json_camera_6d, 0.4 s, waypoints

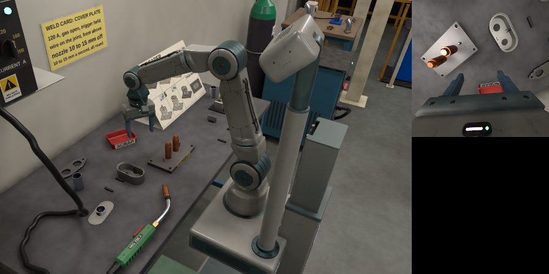R -249 -22 1319, -5 81 58, -87 25 -43, 78. Base. Camera 892, 5 -81 -58
{"arm": {"position": [-0.249, -0.022, 1.319], "rotation": [0.495, 0.522, -0.695, -0.868, 0.254, -0.427], "gripper": 0.078}, "base": [0.000, 0.000, 0.000]}

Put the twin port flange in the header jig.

{"arm": {"position": [-0.364, 0.021, 1.303], "rotation": [0.074, 0.579, -0.812, -0.996, 0.001, -0.090], "gripper": 0.078}, "base": [0.000, 0.000, 0.000]}
